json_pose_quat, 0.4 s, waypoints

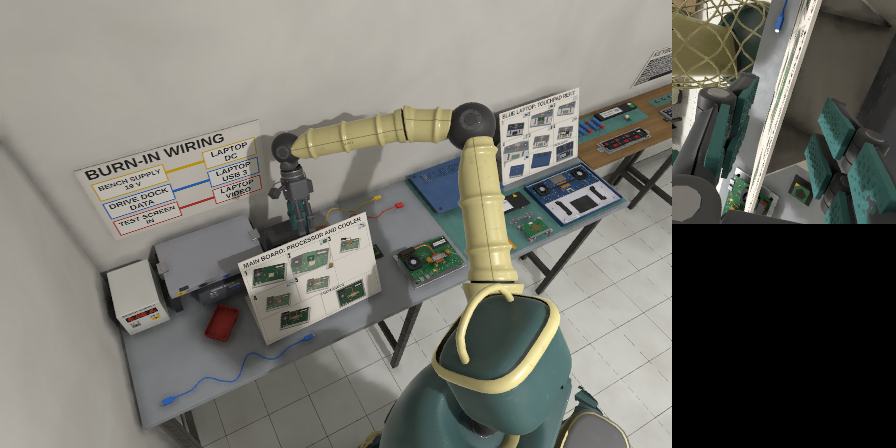R 672 -306 295, -41 30 -86, 76 -41 -50, 48. Base. Camera 175 324 1325, 32 -53 -79, -83 -55 3
{"arm": {"position": [0.672, -0.306, 0.295], "rotation": [0.241, -0.832, -0.489, 0.105], "gripper": 0.048}, "base": [0.000, 0.000, 0.000]}

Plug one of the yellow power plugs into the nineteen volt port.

{"arm": {"position": [0.670, -0.305, 0.292], "rotation": [0.238, -0.833, -0.490, 0.102]}}
